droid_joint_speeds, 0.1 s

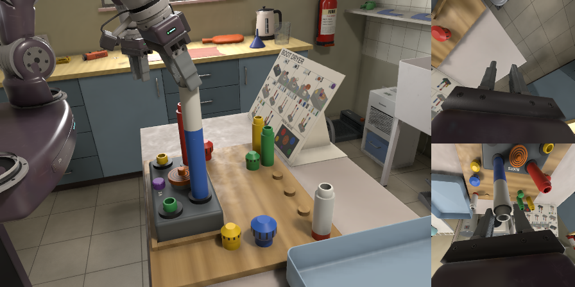R joints -18 -7 16 116 1 32 -1, 408 -74 360, 36 12 -93, -31 95 1, 43. L joints 39 8 23 109 0 40 1, 318 399 252, 0 0 -100, -64 77 0, 30. Torso joints 803. Base. Camera 333 -693 538, 17 87 -46, 97 -23 -7

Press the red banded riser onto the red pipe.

[0.00, 0.00, 0.00, 0.00, 0.00, 0.00, 0.00, 0.55, 0.00, 0.00, 0.00, 0.00, 0.00, 0.00, 0.00, 0.68, 0.000, 0.000, 0.000, 0.00]
